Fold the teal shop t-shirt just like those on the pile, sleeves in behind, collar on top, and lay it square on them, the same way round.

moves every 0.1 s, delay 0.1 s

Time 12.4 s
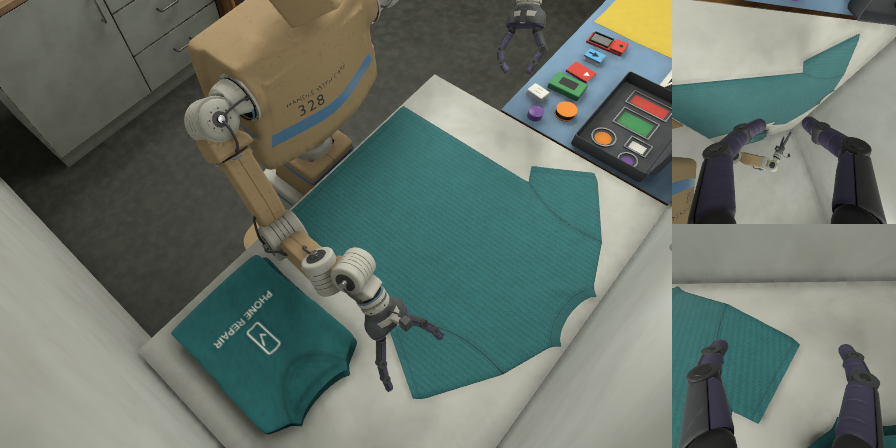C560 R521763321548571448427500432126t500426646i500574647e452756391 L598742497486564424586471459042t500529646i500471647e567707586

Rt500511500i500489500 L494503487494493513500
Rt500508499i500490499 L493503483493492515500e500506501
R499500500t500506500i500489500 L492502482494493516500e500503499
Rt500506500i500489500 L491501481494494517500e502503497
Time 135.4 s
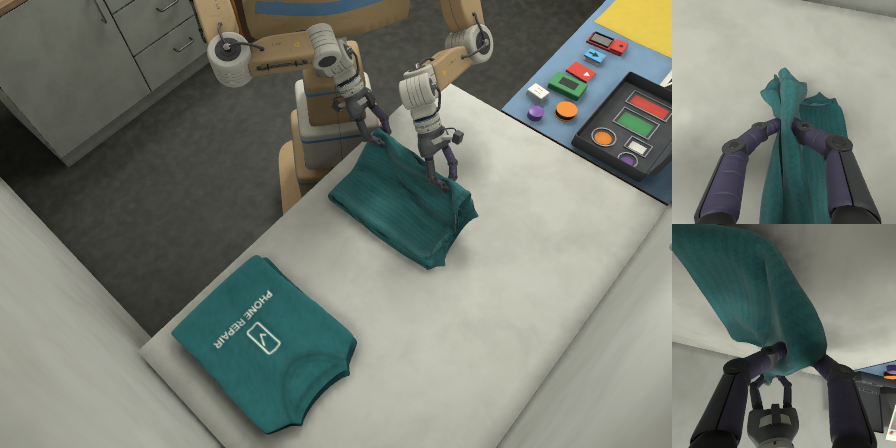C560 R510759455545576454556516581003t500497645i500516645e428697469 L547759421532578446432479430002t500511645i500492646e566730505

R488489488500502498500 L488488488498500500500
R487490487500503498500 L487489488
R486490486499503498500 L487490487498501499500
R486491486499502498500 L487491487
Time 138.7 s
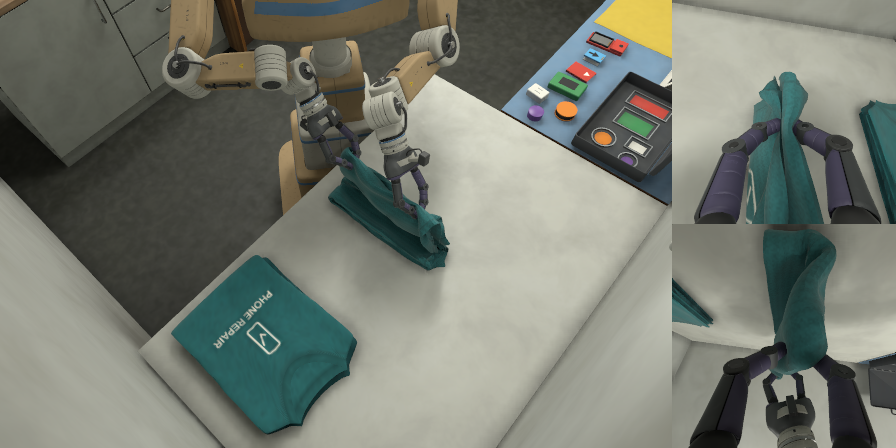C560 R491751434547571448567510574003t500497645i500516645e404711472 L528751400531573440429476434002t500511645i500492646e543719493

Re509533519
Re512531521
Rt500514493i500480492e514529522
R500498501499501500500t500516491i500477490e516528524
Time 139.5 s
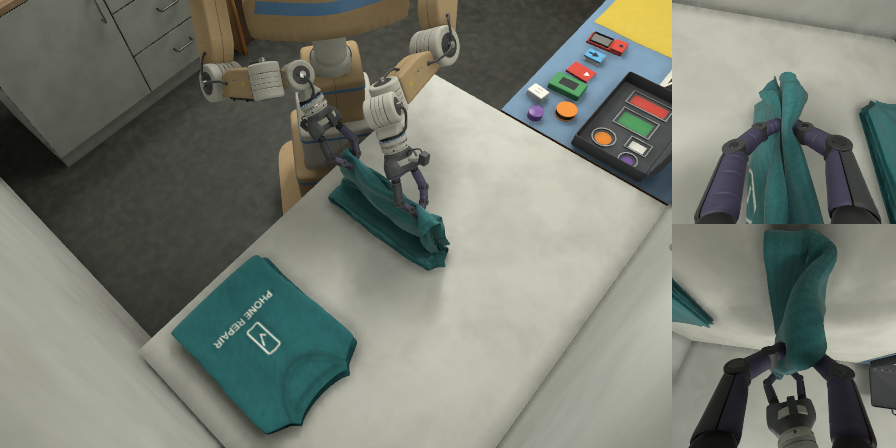C560 R491751434547571447567510573002t500497645i500515645e415730486 L529751400531573440429476434002t500511645i500492646e543718493

Rt500517490i500476489
Rt500511494i500485494
B501499500
B506493500
Ri500484494 B514483500
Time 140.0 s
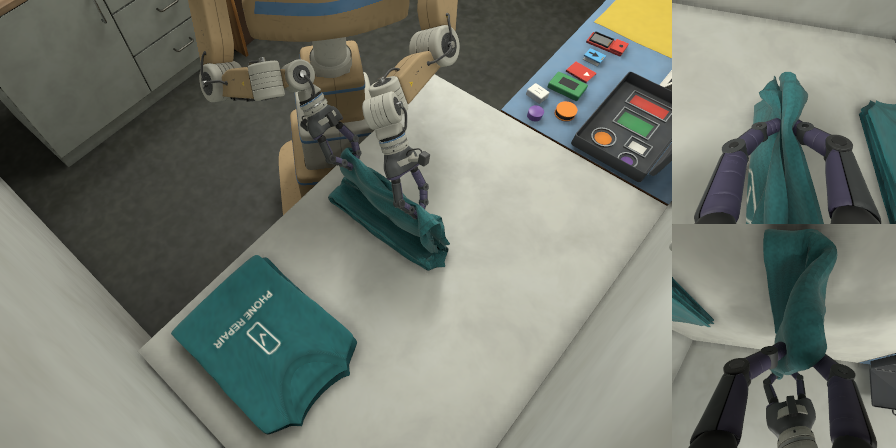C560 R491751434547571447567511573003t500497645i500516645e413730485 L528751400531573439429475434002t500511645i500492646e542718492

B521474500
B528466500
B534458500
B537455500
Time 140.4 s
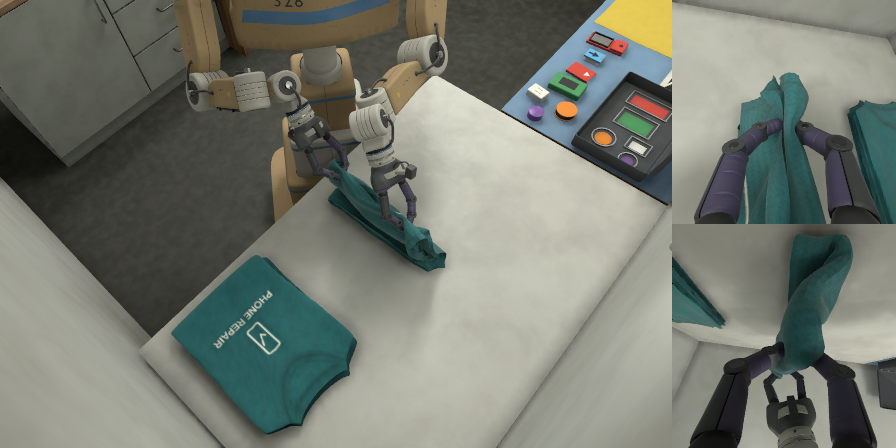C560 R480751422547571447567510573003t500497645i500516645e400730472 L517751388531573440429476434002t500511645i500492646e529718479

R499498502 B539452500
B539453499
B536457499
B532460500
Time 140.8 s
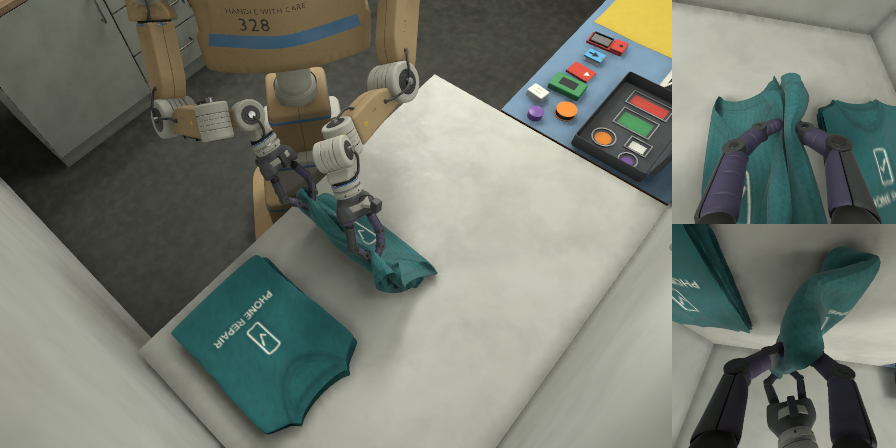C560 R461751403547571447567510573003t500497645i500516645e382730453 L498751369531573439429476434002t500511645i500492646e511718460

B525469500
B519477500
L503498503500500500500 B511486500
hold
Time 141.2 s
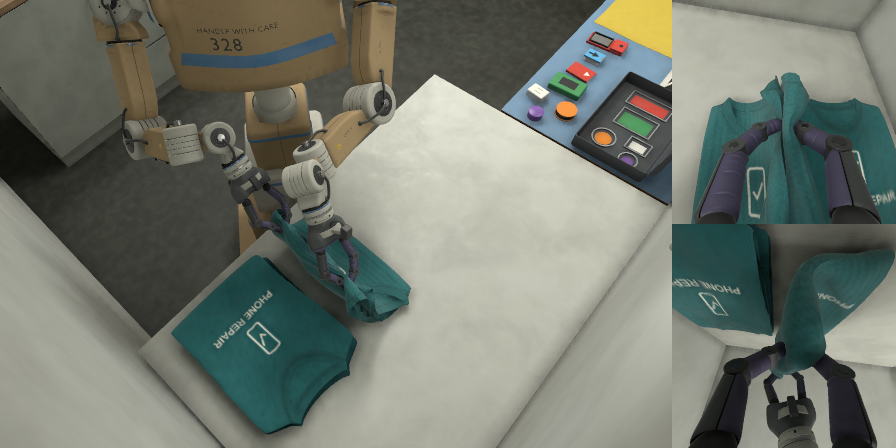C560 R450751391547571447567510573003t500497645i500516645e373730444 L487751358532573440429476434002t500511645i500492646e502718450

hold
hold
hold
hold
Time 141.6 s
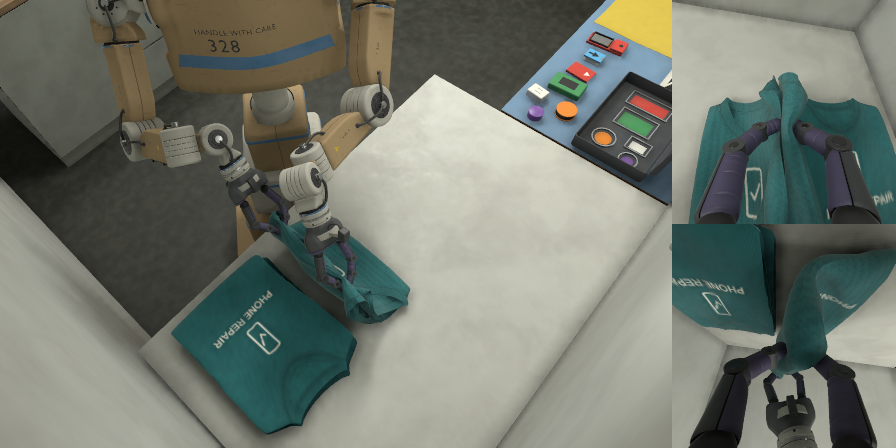C560 R450751391547571447567511573003t500497645i500516645e373730444 L487751358532573440429476434002t500511645i500492646e501718450

hold
hold
hold
hold
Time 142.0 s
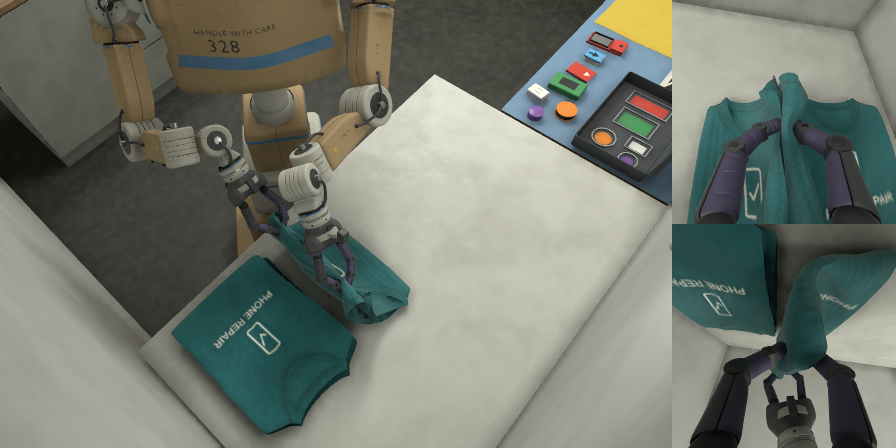C560 R449751391547571447567510573003t500497645i500516645e373730444 L487751357532573440429476434002t500511645i500492646e501718450

hold
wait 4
B501499500
B506493500
B513484500
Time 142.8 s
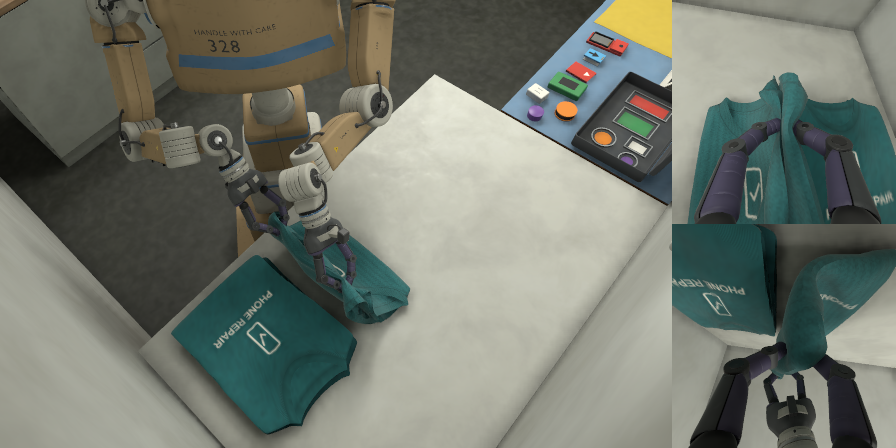C560 R449751391547571447567511573003t500497645i500516645e372730443 L487751357532573440429476434002t500511645i500492646e500718449

B521474500
L496499499 B529466500
B534460500
B536456500
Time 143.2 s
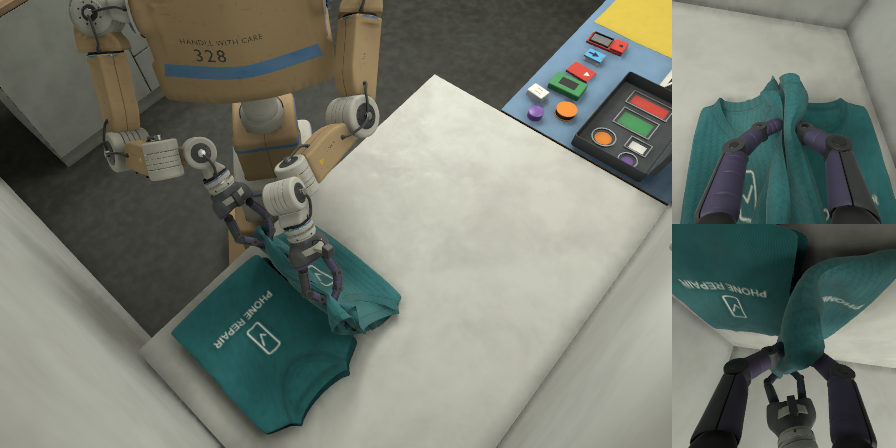C560 R438751379547571447567510573003t500497645i500516645e359730429 L475751345532573440429476434002t500511645i500492646e487718435

B537455500
B536457500
B533461500
B527468500
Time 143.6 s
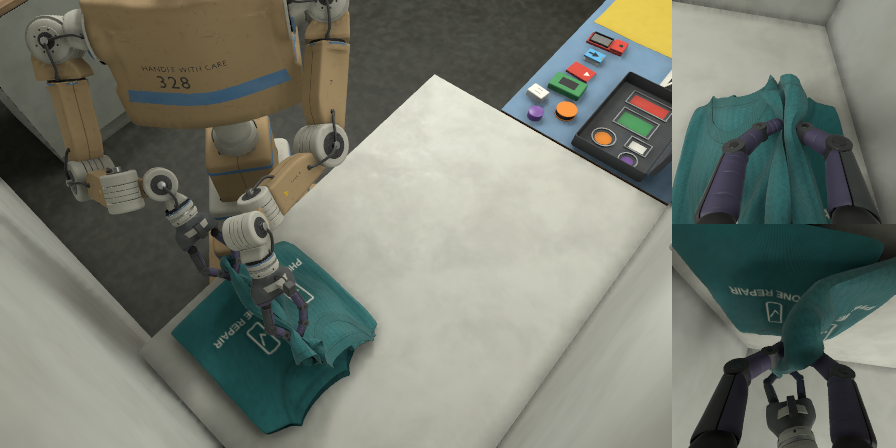C560 R421751361547571447567510573003t500497645i500516645e343730412 L458751327532573440429476434002t500511645i500492646e471718418

B519478500
B510489500
hold
hold
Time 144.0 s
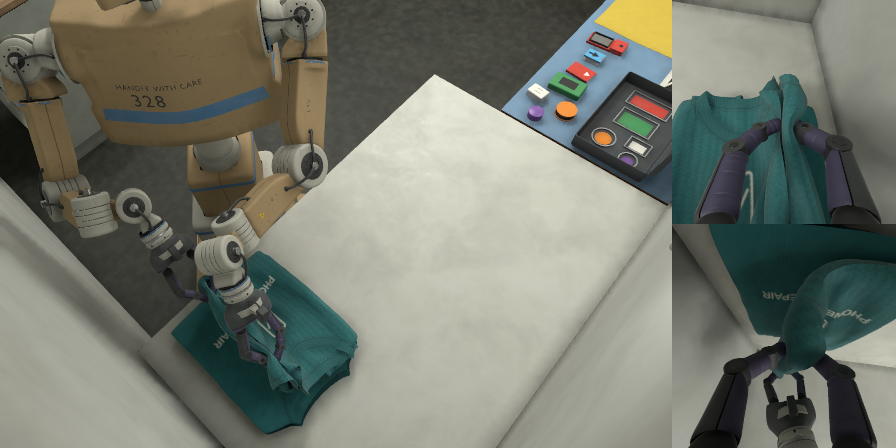C560 R414751353547571447567510573003t500497645i500516645e338730406 L451751320532573440429476433002t500511645i500492646e467718412

hold
hold
R499498500 L500499501
L501499502
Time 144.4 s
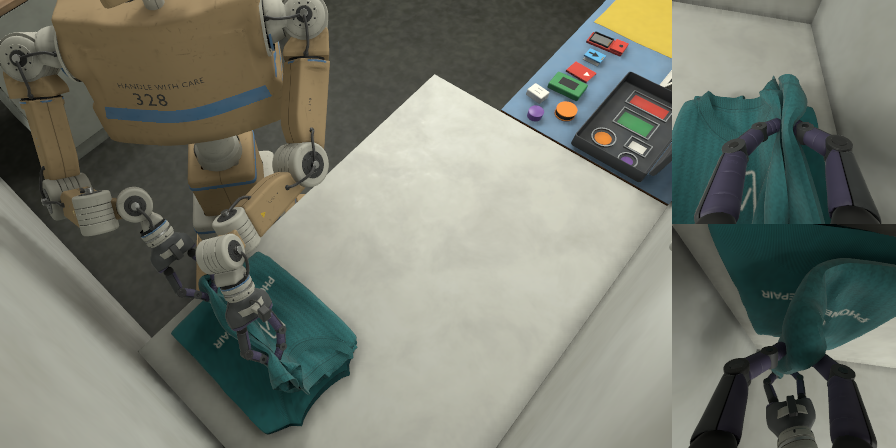C560 R414751353547571447567510573003t500497645i500516645e337730406 L451751320532573440429476434002t500511645i500492646e466718412

hold
hold
hold
hold
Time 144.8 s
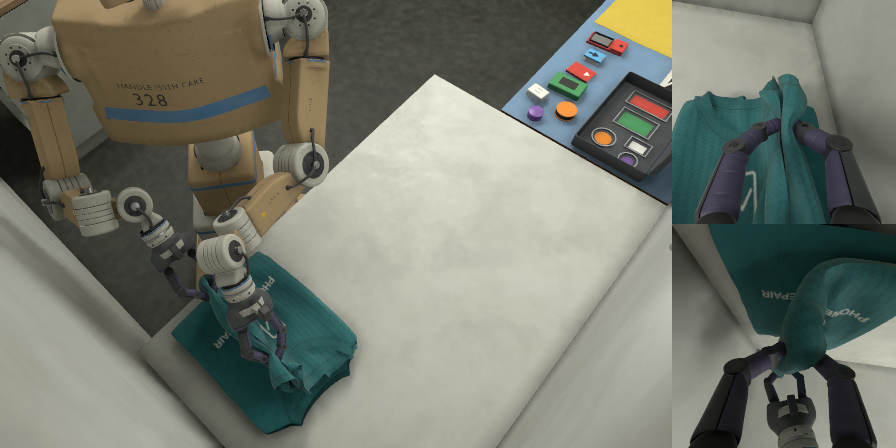C560 R414751354547571447567510573003t500497645i500516645e338730406 L452751320532573440429476434002t500511645i500492646e466718413

R499500501500500501500 L499500500
R498502500 L498501499500501500500
R497503498501501502500 L497503499500502500500
R496505497502501503500 L496505498500503500500
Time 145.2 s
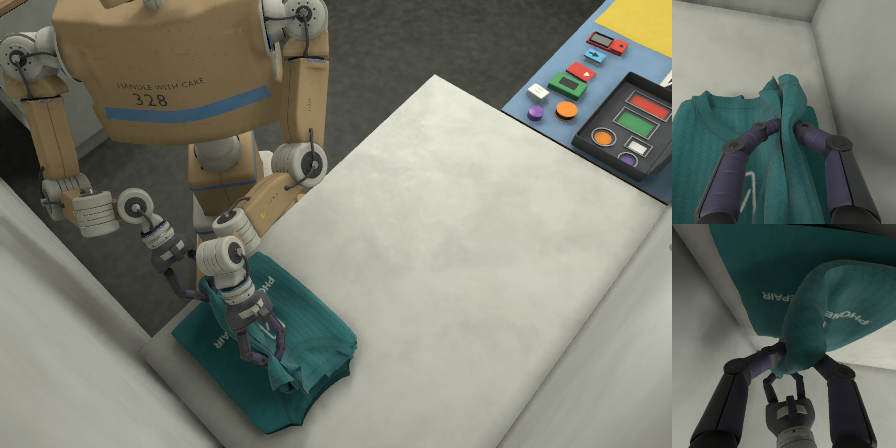C560 R414752353545572447567511573003t500497645i500516645e338730406 L451752319531573440428476434002t500511645i500492646e465718413

R495506496502501504500 L496507496499503499500
R494508495502501505500 L495509495499504499500
R494509495502501505500 L494510496500504500500
R495510496502501504500 L495510497500504500500
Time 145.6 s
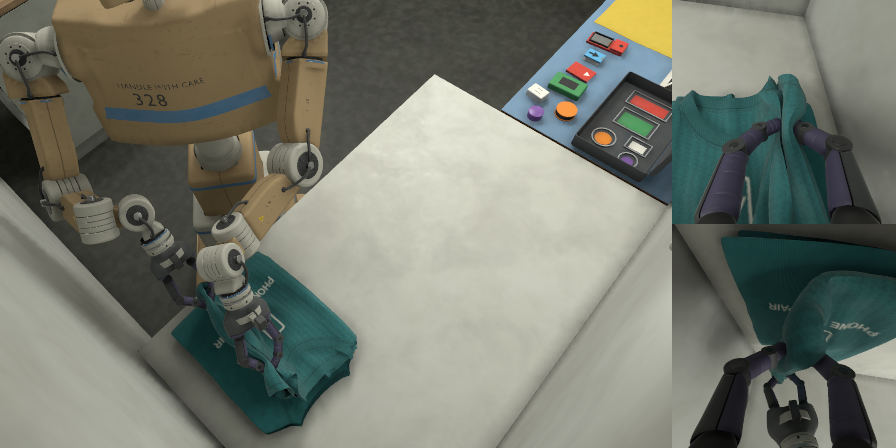C560 R411757350540577450568513573003t500497645i500516645e339728404 L449757317528573438425477438002t500511645i500492646e462718413

R495511497502501504500 L496511497
R495511498501501504500 L497511498499503500500
R496511498501501504500 L497511498499504499500
R497511498502501504500 L497511498500503499500
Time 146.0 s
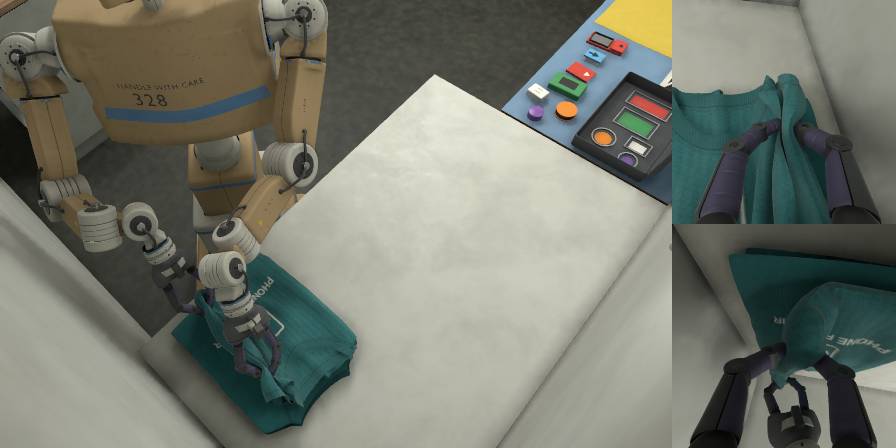C560 R409762349534580451568515572003t500497645i500516645e338728404 L447763315526573436422477442002t500511645i500492646e460719414

R497509498501501503500 L497509499500502500500
R497507499501501503500 L498507500499503500500
R497505500 L499505500
R499503500500500501500 L500503500500501500500
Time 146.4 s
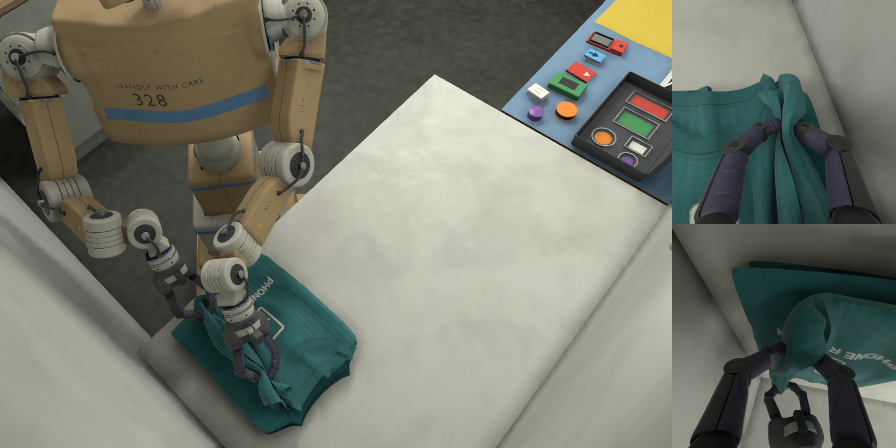C560 R408766348531582452568516571003t500497645i500516645e338727403 L445767314524572435420477445002t500511645i500492646e459718414

R499501501500500501500
hold
hold
hold
Re503502502
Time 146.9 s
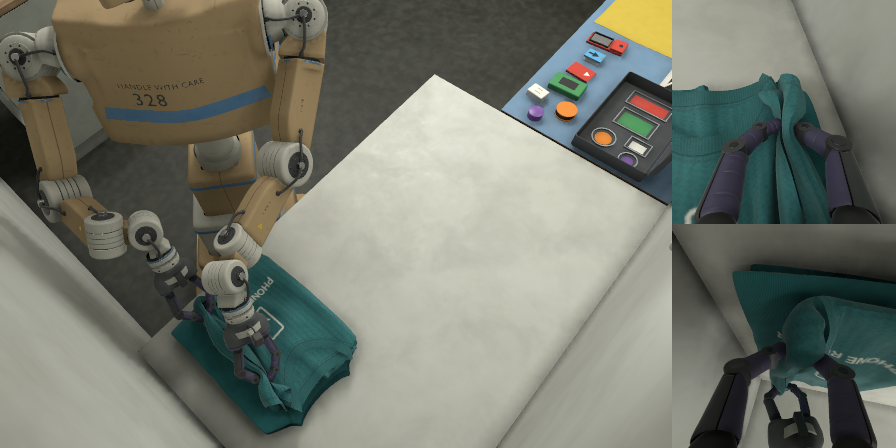C560 R408767347530583453568516571003t500497645i500516645e338727403 L445768314524573436420478445002t500511645i500492646e458718413

R500498501e506508509
Re508511513
Rt500513494i500482493e508511514
Rt500511494i500483494
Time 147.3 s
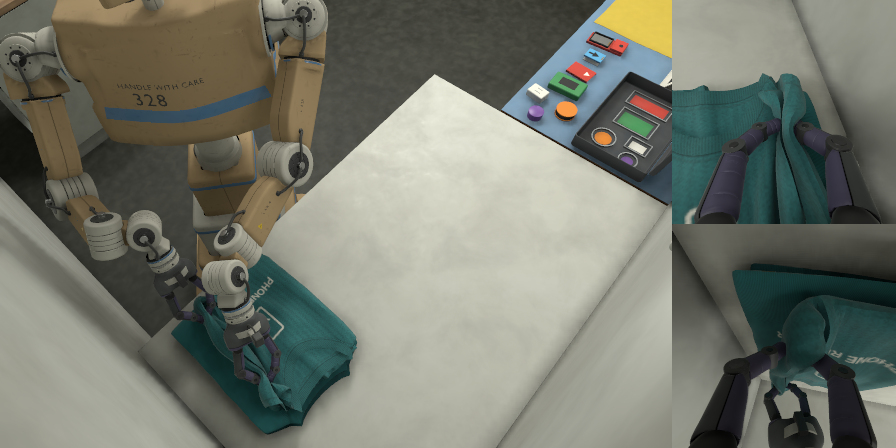C560 R408767347530583453568516572003t500497645i500516645e342732408 L445768314524573436420478445002t500511645i500492646e458718413

Rt500513494i500482493
Rt500511494i500484494
hold
Rt500512494i500483494
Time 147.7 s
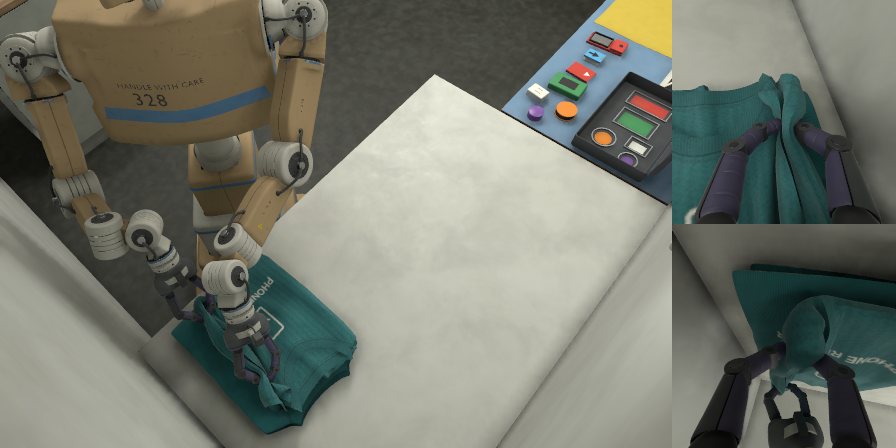C560 R408767347530583453568516571003t500497645i500516646e342732409 L445768314524573436420478445002t500511645i500492646e458718413

hold
Le504497498
Le508497496
Ri500483493 Le508496496
hold
